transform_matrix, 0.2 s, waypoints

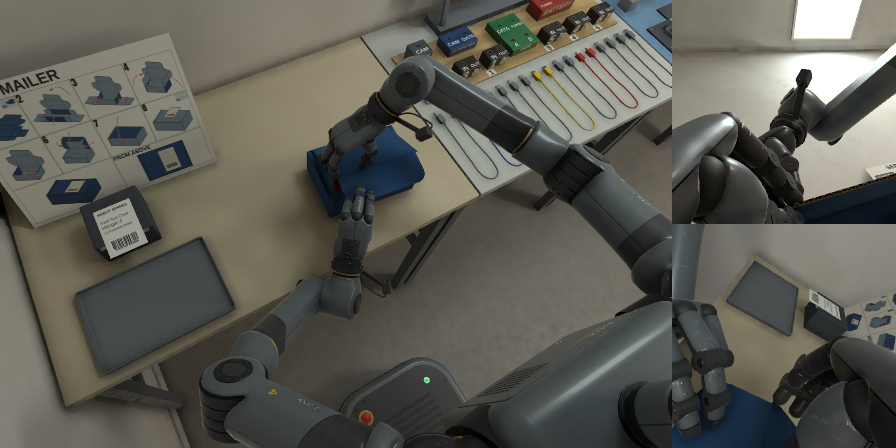R 606 1 1009, -5 3 -100, 19 98 2, 42, tips 20 17 124, 26 76 124, 6 76 125, -13 40 66. L 539 -6 988, 76 -64 -9, -12 0 -99, 0, tips 15 -35 124, 24 -49 123, 6 -52 125, -14 -43 56. Base. Camera 213 316 1791, 34 -26 -90, -49 -87 7
right matrix: -0.980 0.190 -0.054 0.606 0.189 0.982 0.032 0.001 0.059 0.021 -0.998 1.009; gripper: 0.042; thumb: 0.020 0.017 0.124; index: 0.026 0.076 0.124; middle: 0.006 0.076 0.125; ring: -0.013 0.040 0.066
left matrix: -0.635 -0.117 0.764 0.539 -0.769 -0.003 -0.639 -0.006 0.077 -0.993 -0.088 0.988; gripper: 0.000; thumb: 0.015 -0.035 0.124; index: 0.024 -0.049 0.123; middle: 0.006 -0.052 0.125; ring: -0.014 -0.043 0.056
base: 0.000 0.000 0.000

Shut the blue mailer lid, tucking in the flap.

right matrix: -0.981 0.189 -0.052 0.599 0.188 0.982 0.033 0.004 0.057 0.022 -0.998 1.017; gripper: 0.041; thumb: 0.021 0.018 0.124; index: 0.026 0.076 0.125
left matrix: -0.627 -0.132 0.768 0.547 -0.775 0.002 -0.632 -0.013 0.082 -0.991 -0.104 0.987; thumb: 0.018 -0.046 0.121; index: 0.024 -0.045 0.122; middle: 0.006 -0.048 0.123; ring: -0.013 -0.043 0.056
